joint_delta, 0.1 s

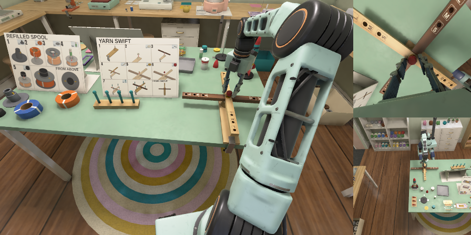R joints 38 42 26 73 -18 69 -140, 575 -232 106, 0 0 -100, -79 -62 0, 40. Torso joints 262. Base. Camera -2 122 597, 67 -11 -74, -16 -99 0

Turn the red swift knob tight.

R487496474500524495609479 B500500500
